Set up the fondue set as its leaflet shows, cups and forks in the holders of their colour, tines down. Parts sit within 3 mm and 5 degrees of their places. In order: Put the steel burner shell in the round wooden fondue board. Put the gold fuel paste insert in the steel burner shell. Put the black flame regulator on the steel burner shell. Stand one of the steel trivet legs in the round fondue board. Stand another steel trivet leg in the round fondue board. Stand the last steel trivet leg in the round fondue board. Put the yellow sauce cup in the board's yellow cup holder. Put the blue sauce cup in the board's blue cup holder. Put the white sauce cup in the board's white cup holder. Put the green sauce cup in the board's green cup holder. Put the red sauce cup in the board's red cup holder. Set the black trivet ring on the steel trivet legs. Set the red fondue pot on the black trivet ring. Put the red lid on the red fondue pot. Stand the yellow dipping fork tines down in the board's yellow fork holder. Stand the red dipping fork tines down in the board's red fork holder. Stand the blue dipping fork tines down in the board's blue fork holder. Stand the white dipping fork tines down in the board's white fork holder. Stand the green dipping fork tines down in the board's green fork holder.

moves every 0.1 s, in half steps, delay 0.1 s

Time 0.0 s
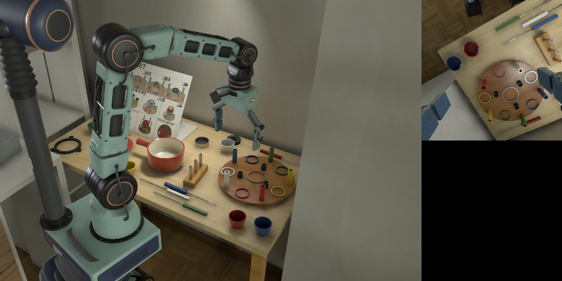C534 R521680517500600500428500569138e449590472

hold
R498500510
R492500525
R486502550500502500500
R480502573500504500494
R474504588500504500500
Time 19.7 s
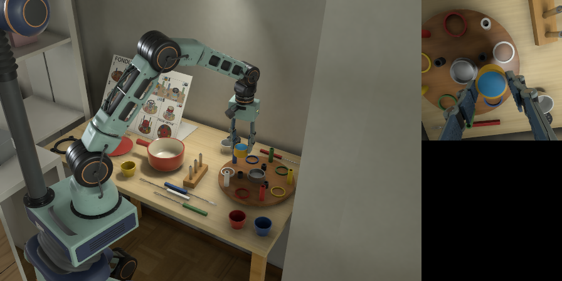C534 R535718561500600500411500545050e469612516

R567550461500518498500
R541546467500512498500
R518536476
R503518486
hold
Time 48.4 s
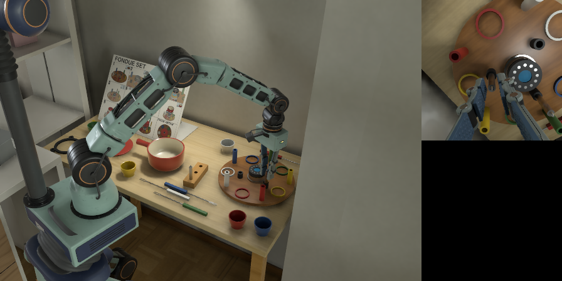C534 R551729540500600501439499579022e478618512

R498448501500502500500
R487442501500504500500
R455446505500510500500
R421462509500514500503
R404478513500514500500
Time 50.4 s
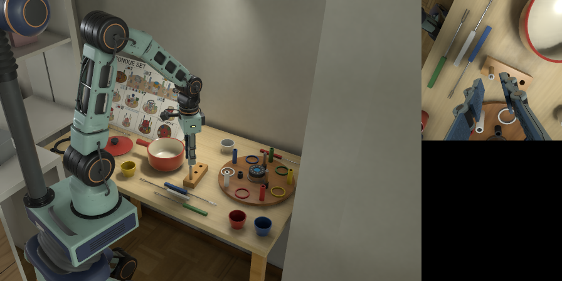C534 R484719549501600500472500596030e435592504

hold
R500514500
R500530500
R500546500
R502550500
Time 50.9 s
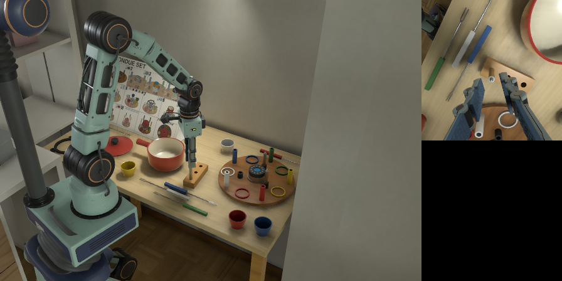C534 R484725549500600500472500596030e438594507

R500544500
R500530500
R500514500
hold
hold
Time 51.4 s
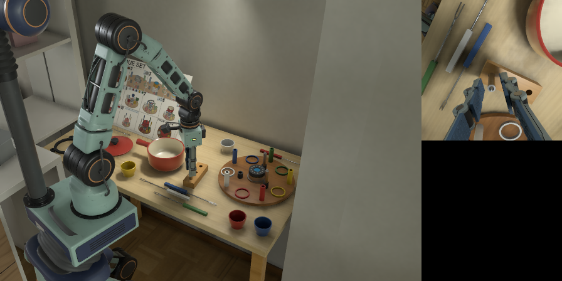C534 R484732549500600500472500596030e442596510

R500500500500500500470
hold
hold
hold
hold
hold
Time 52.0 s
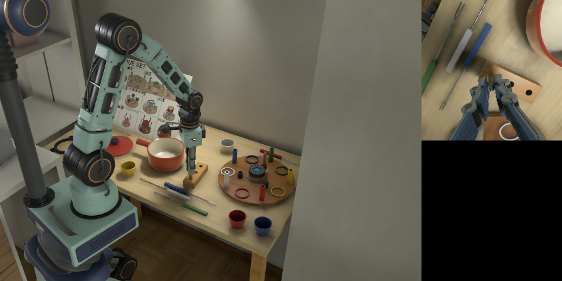C534 R484732549500600500472500596011e442596510

hold
hold
R500482500
R502462500
R510440500500502498500
R524426504500504498500
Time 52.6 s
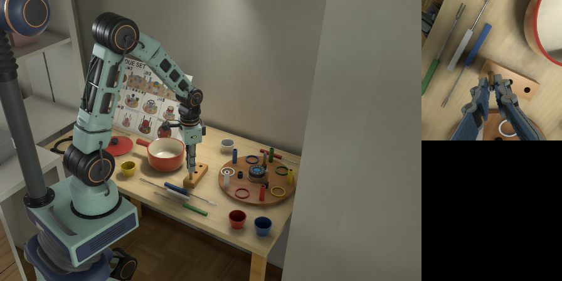C534 R485727549501600501472500596011e438594507

R546420505501506496500
R570428507499508496500
R590446510500508494500
R602468511501508494500
R604494512501508494500
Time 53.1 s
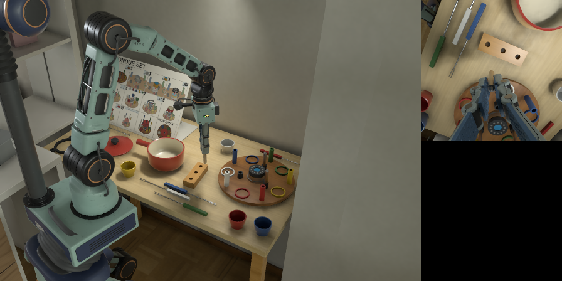C534 R502709551505600501478500598011e440594506

R604516512502508492500
R594540511502508492500
R574554508502508492500
R548552506
R524542504501502496500e527516509
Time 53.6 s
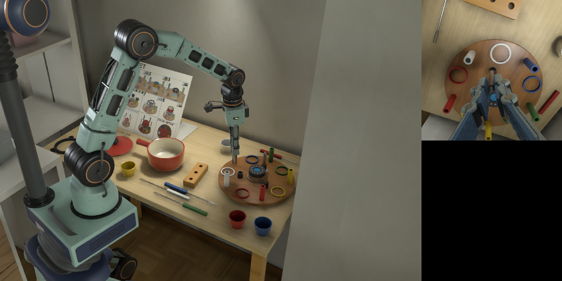C534 R526717554509600501486500599011e455603515

R510522502
R502508500500500498500
hold
hold
R500506500
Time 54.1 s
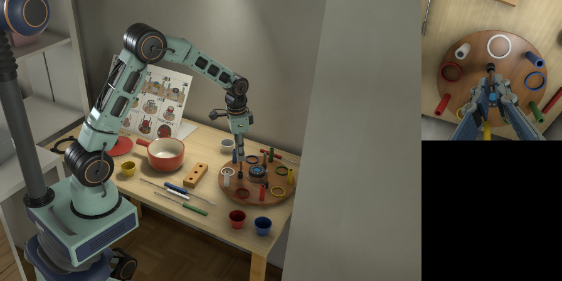C534 R528721554511599501486500599011e457604516

R500512498
R500514498
R500508500
R498506500
R496504499
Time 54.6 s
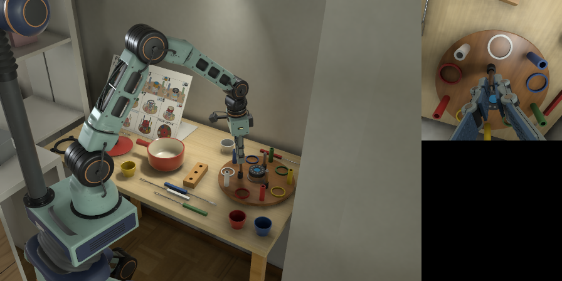C534 R528724554511599502486500599011e458605516

R496502499
R498500500499500504500
R506504501500500510500
R510508500498500516500
R508512502499500514500
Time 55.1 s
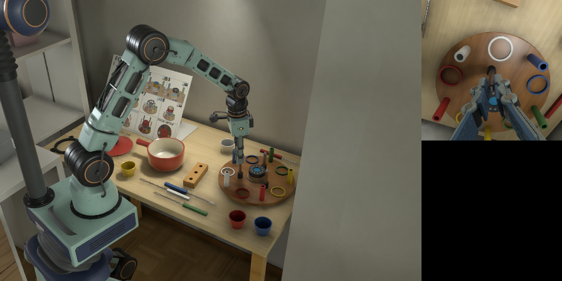C534 R528725554506600501486500599011e462607517

R504514501
R502514500
R502514500500500500500
R500512500
R500510500
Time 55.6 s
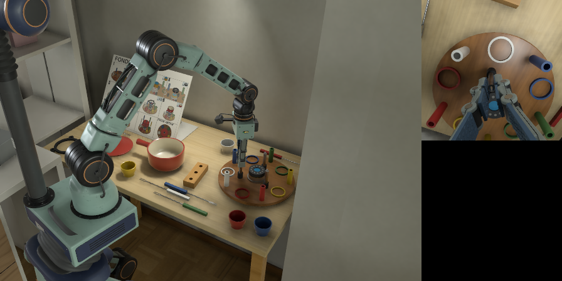C534 R529728554501600500486500599011e465610518

hold
hold
hold
R500500500500500500511
hold
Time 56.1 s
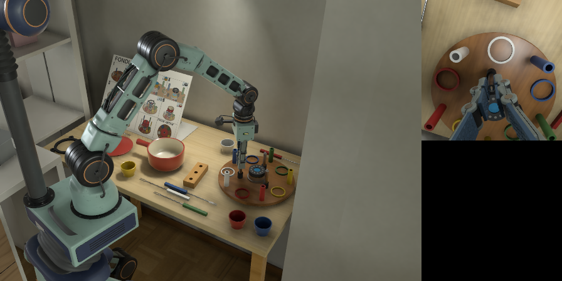C534 R529729554501600500486500599013e465610518

hold
hold
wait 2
R500484500
R500466500
R498448500
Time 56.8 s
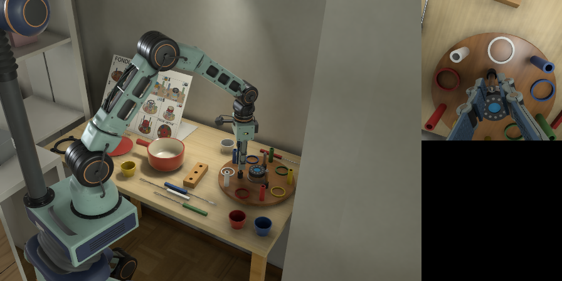C534 R529727554501600500486500599022e464609518

R489440501
R458446504
R424460506500500500506
R405474509
R401486510500502502513
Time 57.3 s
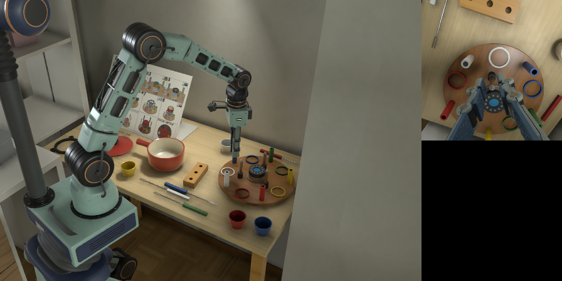C534 R518714555502600501486499599028e451600512

R399494510
R399496510500502502512
R397496509
R397498509500500502512
R397500509
